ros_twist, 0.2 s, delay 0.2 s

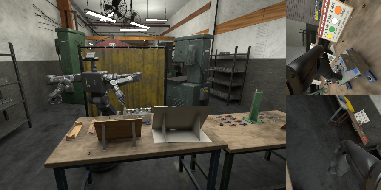R 531 -46 202, -5 -10 -99, 90 -43 0, 18, tips 17 24 107, 17 70 108, 6 43 74, -10 40 66, -22 39 60. L 308 518 182, -23 50 -83, -91 -43 0, 59, tips 15 4 124, 15 -97 126, 7 -43 69, -10 -40 60, -21 -40 54. Base. Camera 1398 1050 590, -92 -29 -26, -30 95 -1

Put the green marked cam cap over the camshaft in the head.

right_twist: {linear: {x: 0.000, y: 0.000, z: 0.000}, angular: {x: 0.00, y: 0.00, z: 0.00}}
right_gripper: {position: 0.018}
right_thumb: {thumb_x: 0.000, thumb_y: 0.000, thumb_z: 0.000}
right_index: {index_x: 0.000, index_y: 0.000, index_z: 0.000}
right_middle: {middle_x: 0.000, middle_y: 0.000, middle_z: 0.000}
right_ring: {ring_x: 0.000, ring_y: 0.000, ring_z: 0.000}
right_little: {little_x: 0.000, little_y: 0.000, little_z: 0.000}
left_twist: {linear: {x: 0.000, y: 0.000, z: 0.000}, angular: {x: 0.00, y: 0.00, z: 0.00}}
left_gripper: {position: 0.060}
left_thumb: {thumb_x: 0.000, thumb_y: 0.000, thumb_z: 0.000}
left_index: {index_x: 0.000, index_y: 0.000, index_z: 0.000}
left_middle: {middle_x: 0.000, middle_y: 0.004, middle_z: 0.007}
left_ring: {ring_x: 0.002, ring_y: 0.001, ring_z: 0.006}
left_little: {little_x: 0.001, little_y: 0.004, little_z: 0.006}
cmd_vel: {linear: {x: 0.000, y: 0.000}, angular: {z: 0.00}}
